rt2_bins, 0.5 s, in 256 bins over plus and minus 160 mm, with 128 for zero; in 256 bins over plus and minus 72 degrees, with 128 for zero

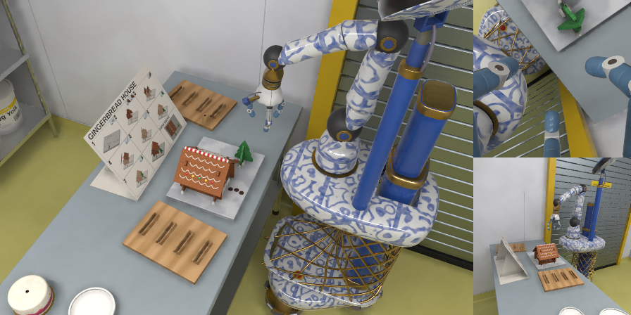R 318 18 252, 6 0 -100, 42 -91 2, 73, tips 0 -45 147, 39 22 147, -39 22 146. Base. Camera 4 1110 1313, 24 -62 -74, -93 -38 3

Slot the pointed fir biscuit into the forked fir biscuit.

1 128 128 128 128 128 128 122 128 128 128 128 128 128 128 128 128 128 128 128
